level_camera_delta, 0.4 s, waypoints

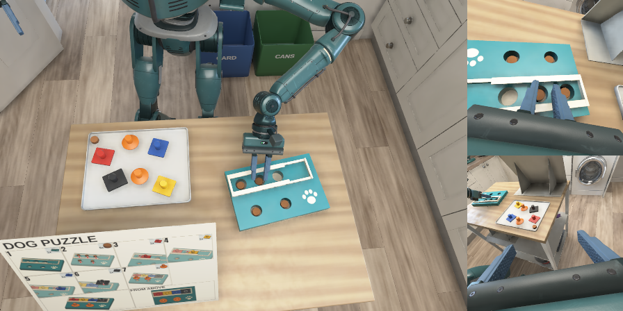R -581 633 595, 47 51 -72, -84 0 -55, 110. L 129 813 296, -2 68 -73, -100 -1 2, 24. Base. Camera 876, 6 91 40, 100 -7 0

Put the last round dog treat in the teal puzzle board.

R500500500 L418481520501514499500 B500499500
